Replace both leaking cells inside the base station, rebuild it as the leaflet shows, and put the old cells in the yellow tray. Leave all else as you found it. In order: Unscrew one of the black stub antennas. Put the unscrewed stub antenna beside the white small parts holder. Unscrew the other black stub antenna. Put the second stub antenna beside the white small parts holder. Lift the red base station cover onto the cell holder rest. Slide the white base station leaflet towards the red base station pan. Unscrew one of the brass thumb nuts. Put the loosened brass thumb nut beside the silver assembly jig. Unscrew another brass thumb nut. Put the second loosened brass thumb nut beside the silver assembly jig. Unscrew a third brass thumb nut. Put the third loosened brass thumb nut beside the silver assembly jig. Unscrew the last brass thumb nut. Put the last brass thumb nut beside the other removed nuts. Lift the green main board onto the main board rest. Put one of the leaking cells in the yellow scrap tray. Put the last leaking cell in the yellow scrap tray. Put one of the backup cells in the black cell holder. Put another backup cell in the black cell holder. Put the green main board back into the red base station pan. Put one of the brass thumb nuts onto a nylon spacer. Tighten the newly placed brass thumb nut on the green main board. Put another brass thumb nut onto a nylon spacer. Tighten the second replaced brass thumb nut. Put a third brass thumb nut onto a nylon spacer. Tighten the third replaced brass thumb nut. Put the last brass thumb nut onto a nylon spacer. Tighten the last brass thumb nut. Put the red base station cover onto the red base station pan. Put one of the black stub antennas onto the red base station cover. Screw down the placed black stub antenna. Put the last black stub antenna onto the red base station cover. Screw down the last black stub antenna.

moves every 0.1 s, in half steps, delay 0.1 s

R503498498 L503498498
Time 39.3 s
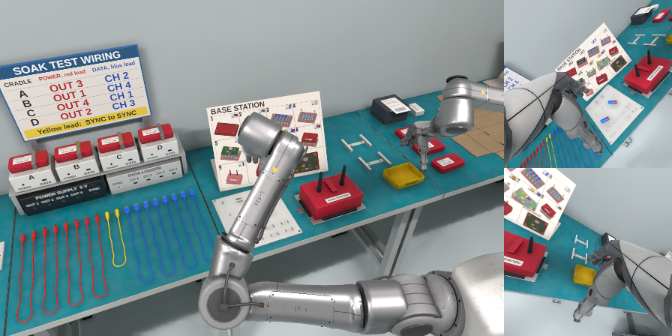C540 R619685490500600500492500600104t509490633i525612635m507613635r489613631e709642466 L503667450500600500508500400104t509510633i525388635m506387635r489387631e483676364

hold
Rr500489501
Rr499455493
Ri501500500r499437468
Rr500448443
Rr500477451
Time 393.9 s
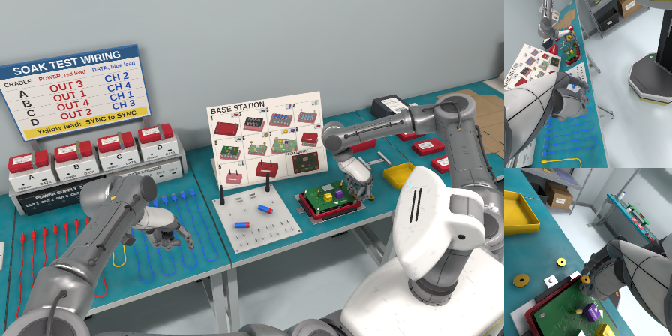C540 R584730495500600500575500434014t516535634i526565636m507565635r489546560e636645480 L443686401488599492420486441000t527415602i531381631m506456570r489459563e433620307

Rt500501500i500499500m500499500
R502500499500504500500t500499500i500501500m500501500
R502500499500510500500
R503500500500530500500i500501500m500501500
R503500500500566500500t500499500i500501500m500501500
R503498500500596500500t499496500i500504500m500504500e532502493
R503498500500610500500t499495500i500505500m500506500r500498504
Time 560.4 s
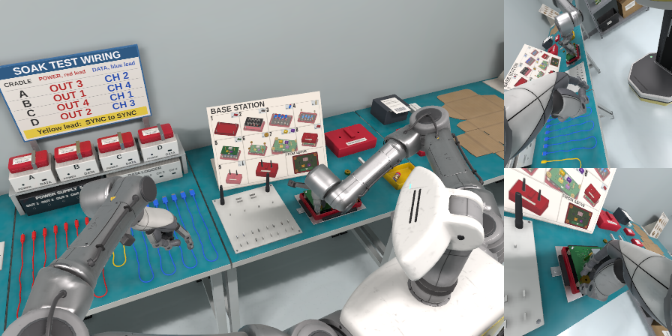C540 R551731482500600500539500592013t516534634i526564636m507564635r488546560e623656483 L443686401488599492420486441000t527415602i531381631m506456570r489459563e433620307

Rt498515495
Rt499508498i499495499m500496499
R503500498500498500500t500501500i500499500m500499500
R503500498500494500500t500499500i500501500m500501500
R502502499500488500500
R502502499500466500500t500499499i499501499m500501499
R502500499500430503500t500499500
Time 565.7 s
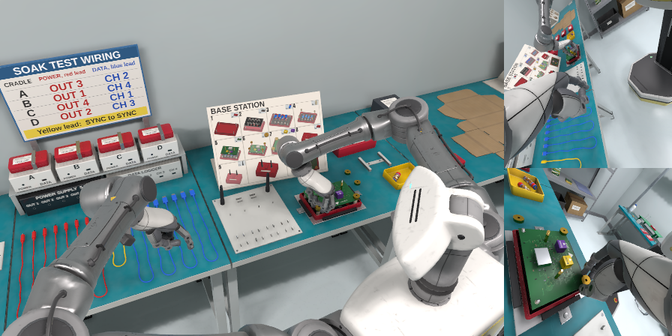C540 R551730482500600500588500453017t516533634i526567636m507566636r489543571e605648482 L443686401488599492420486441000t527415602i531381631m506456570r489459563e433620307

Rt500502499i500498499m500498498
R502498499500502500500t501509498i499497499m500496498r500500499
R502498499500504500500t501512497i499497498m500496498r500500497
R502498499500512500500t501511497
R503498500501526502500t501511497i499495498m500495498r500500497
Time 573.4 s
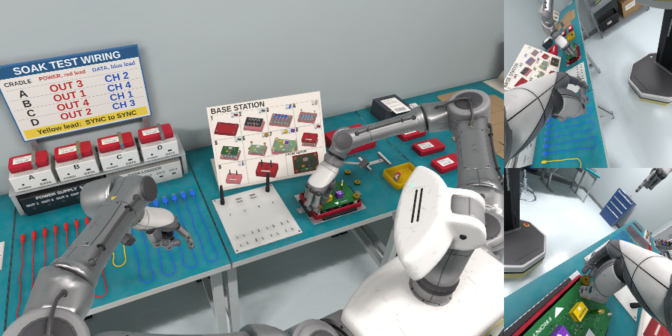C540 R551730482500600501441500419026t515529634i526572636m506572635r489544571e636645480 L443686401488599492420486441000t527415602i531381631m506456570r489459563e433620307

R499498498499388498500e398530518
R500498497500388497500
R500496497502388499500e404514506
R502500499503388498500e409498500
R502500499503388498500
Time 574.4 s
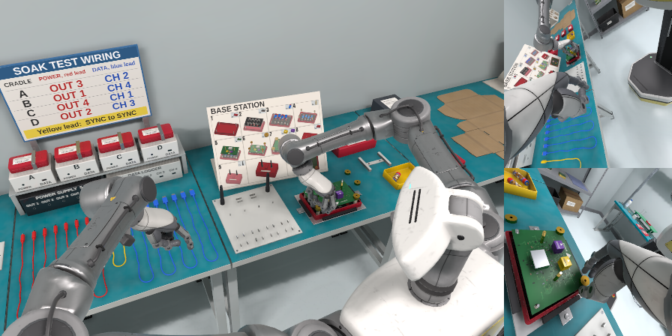C540 R551730482499600499588500452026t515529634i526572636m506572635r489544571e606649482 L443686401488599492420486441000t527415602i531381631m506456570r489459563e433620307

hold
hold
Rt500502500i500496500m500498500
Rt501505500i500493500m500495500
hold
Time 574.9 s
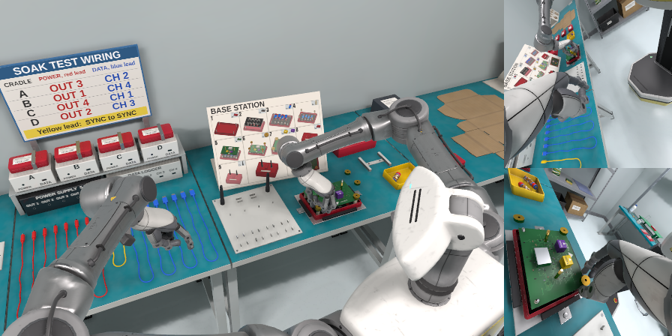C540 R551730482500600500589500454021t515531634i526568636m506570635r489544571e606649482 L443686401488599492420486441000t527415602i531381631m506456570r489459563e433620307

Rt501504500i500493499m500495500
R503500498500502500500t500499500i500498499m500495500
Rm500495500
Rm500498500
R502498499500502500500t501508498i499496499m500499499
R500498500500512500500t501513497i499494499m500497498r500500497
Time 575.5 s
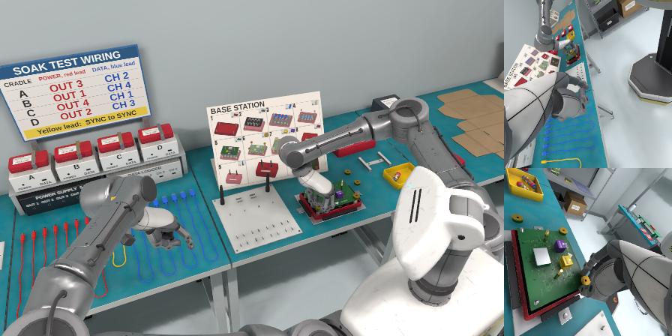C540 R551731482500600500588500453017t515531634i526565635m506564636r489544571e606649482 L443686401488599492420486441000t527415602i531381631m506456570r489459563e433620307

R502498499500526500500t501512497
R503498500501546502500t501510497i498493498m500496498r500500497e511500501
R503498500501566502500t501510498r500500497
R503498500500586500500t501510498r500500497e537498502
R503498498498602501500t501512497m500496498r500500497
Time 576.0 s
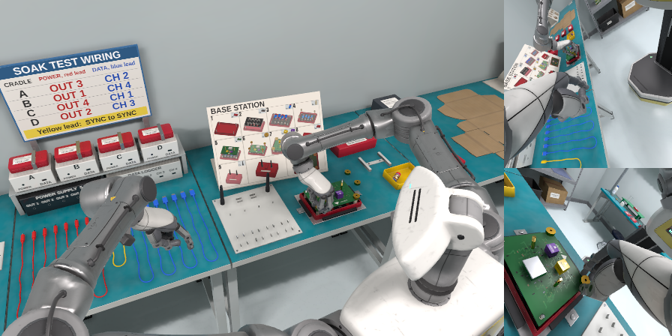C540 R551731482500600500563500423015t516533634i526565636m507564635r489544566e611648482 L443686401488599492420486441000t527415602i531381631m506456570r489459563e433620307

R504498499498610501500t501514496i499492498m500495498r500501497e568492500
R504498499500614503500t501515495i499492497r500501497
R504498499501612502500t501515495r500501497e585484492
R504498499500612503500t501514496r500501498
R504498499500612503500t501514496r500501498e587472481
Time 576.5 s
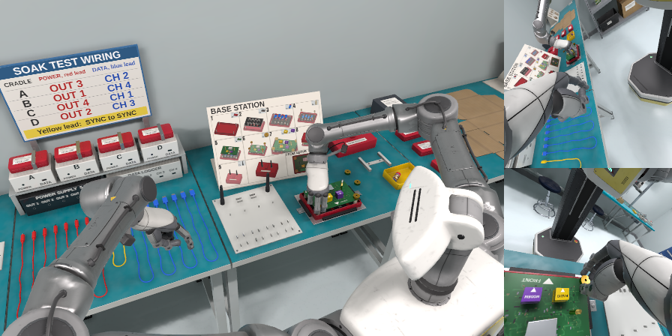C540 R551731482501600501471501404014t516534634i526565635m507564635r489545562e631644480 L443686401488599492420486441000t527415602i531381631m506456570r489459563e433620307

R504498499500612503500t501514496r500501499
R504498499500602503500t501514496r500501499e556448474
R503498500501594502500t501514496i498491497
R502498499501576502500t501513496m500494497
R503498498501552504500t501513496
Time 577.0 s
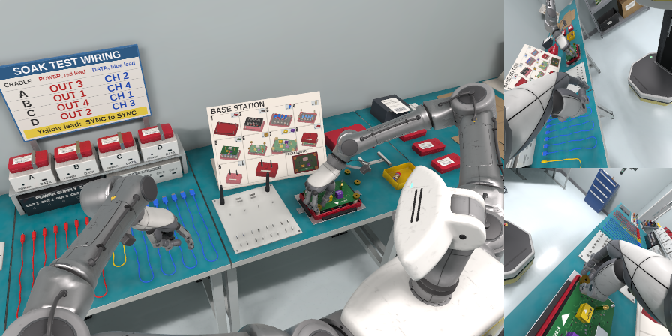C540 R551731482502600500406502465014t516535634i527565636m507564635r489546560e643629474 L443686401488599492420486441000t527415602i531381631m506456570r489459563e433620307

R503498498502534503500t501513496e475448487
R503498498501526502500t501513496e485468491
R504498495500522500500t501513496
R504498495500522500500t501513496e545548506
R504498495501524502500t501514496m499494498
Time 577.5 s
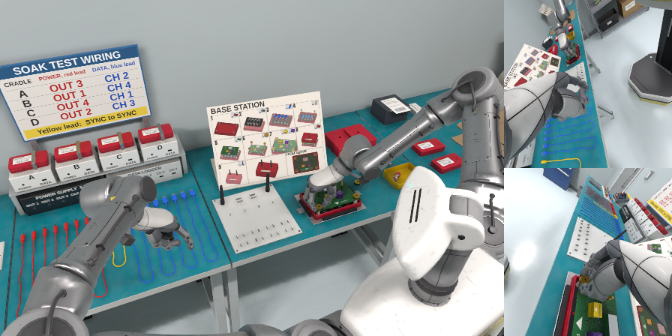C540 R551731482501600500400501493014t516534634i527565635m507564635r489546560e645626472 L443687401488599492420486441000t527415602i531381631m506456570r489459563e433620307

R503498498501526502500t501514496
R503498498501526502500t501514496
R502500496501540502500t501513496
R502500496500570500500t501513496e529568505
R503498498501596502500t501514496
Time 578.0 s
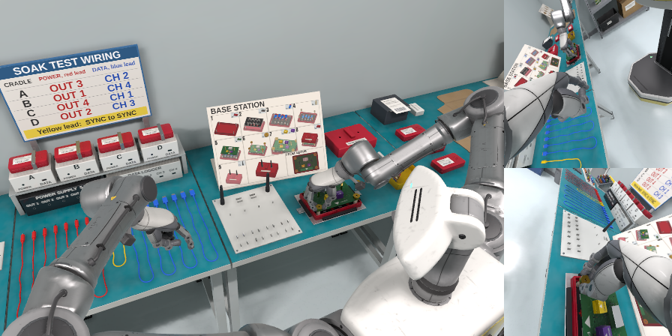C540 R551731482501600500403501524013t516535634i527565635m506564635r489546560e655642473 L443686401488599492420486441000t527415602i531381631m506456570r489459563e433620307

R500498497501608502500t500513496e473554521
R500498497501612502500t500513496
R500498497503612500500t500513496e413528535
R500498497502612499500t500513496
R499498498502612496500t500513496e382512531
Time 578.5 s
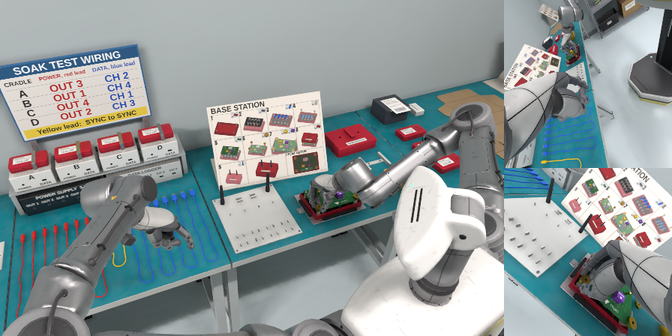C540 R551731482499600499465501594014t516534634i527565635m506564635r489546560e641652480 L443686401488599492420486441000t527415602i531381631m506456570r489459563e433620307

R500498497502604496500t500514496
R500496497502584496500t500514496
R500496497502558496500t500514496
R503496498500530497500t500514496
R503496498t500514496
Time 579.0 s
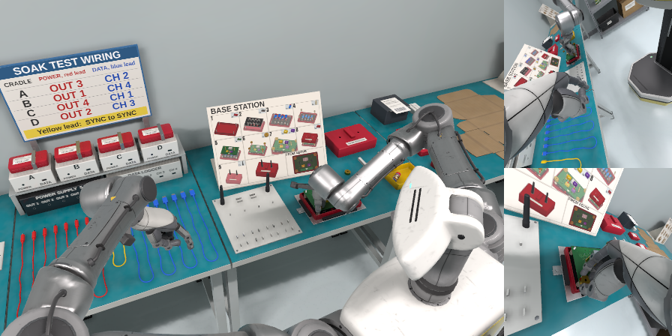C540 R551731482499600500535501594014t516534634i527564635m506563635r489546560e624654483 L443686401488599492420486441000t527415602i531381631m506456570r489459563e433620307

Rt500512497i498493498m500496498
Rt500510497i498494498m500497498
Rt500509497
Rt500509497
R500496497t500509498
Rt500510498
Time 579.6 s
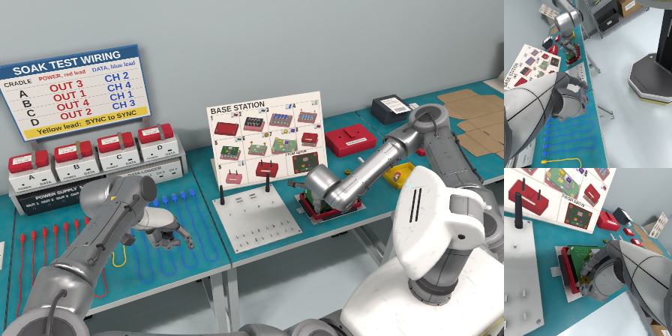C540 R551731482500600500539500592014t516534634i526565636m506564635r489546560e622655483 L443686401488599492420486441000t527415602i531381631m506456570r489459563e433620307

Rt500510498
R502496499t500509497
Rt499509497
Rt499508498i499494499m500497499
Rt500503499i500498499m500499499
R502496499500498500500t500500501i500500499m500501500
R502496499500492500500t500499500i500501500
R502498499500484500500m500501500e506492498
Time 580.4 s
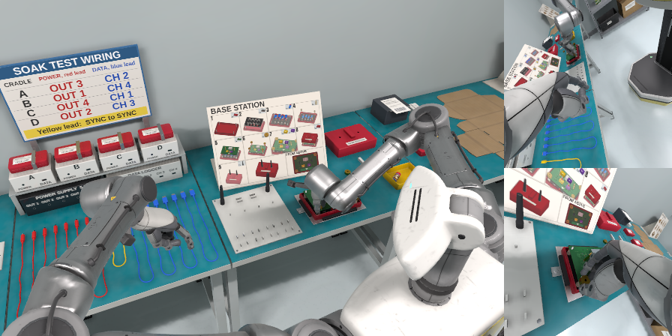C540 R551730482500600500536500593017t516533635i527566635m506566635r489546560e623654483 L443686401488599492420486441000t527415602i531381631m506456570r489459563e433620307

R502500499500452500500t500499499i500501500m500501500
R502498499500416500500t500498500i500502500m500502500
R504498499501394502500t499496500i499506500m500505500r500499502e606488484
R506498498500390503500t500498500i499505500m500506500r500499506
R504498499500388503500m500504500r500499507
